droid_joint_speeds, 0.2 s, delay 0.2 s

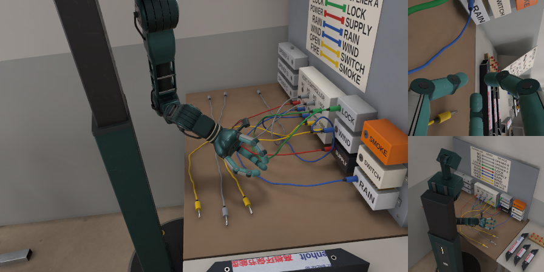R joints 85 -25 134 43 -84 10, 240 -295 99, 47 -82 -33, -53 -56 63, 27, tips 0 -22 153, 19 11 152, -19 11 152. Torso joints 677. Base. Camera -55 -872 605, 21 83 -52, 94 -31 -11

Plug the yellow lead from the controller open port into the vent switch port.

[-0.26, -0.26, 0.12, -0.28, 0.49, 0.79, 0.81, 0.000, 0.000, 0.000, 0.000, 0.000, 0.000, 0.000, 0.000, 0.000, 0.000, 0.000, 0.000, 0.00]
